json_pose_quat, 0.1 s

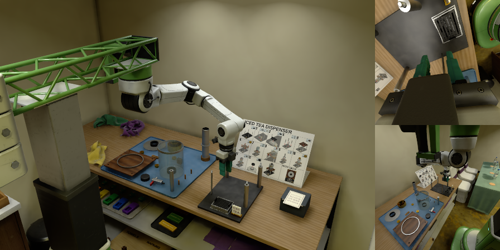R 555 -325 198, 0 -1 -100, -96 26 0, 36. Base. Camera -685 -869 1073, 77 47 -42, 51 -86 -2
{"arm": {"position": [0.555, -0.325, 0.198], "rotation": [0.002, 0.607, -0.795, 0.003], "gripper": 0.036}, "base": [0.000, 0.000, 0.000]}

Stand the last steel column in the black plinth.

{"arm": {"position": [0.547, -0.270, 0.200], "rotation": [0.001, 0.607, -0.795, 0.000]}}
